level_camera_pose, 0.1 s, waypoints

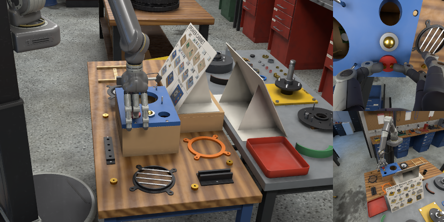R -88 739 1362, 1 100 -2, 19 -3 -98, 22, tips 0 -24 156, 30 96 175, 0 21 159, -30 100 174. Base. Camera 1694, 2 47 88, 100 -5 0
R478685590501600498519497402022t500500500i500500500m500500500r500500500 B500500500

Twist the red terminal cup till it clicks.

R478690591500600498519498402008t500523487i500499501m500462474r500497501
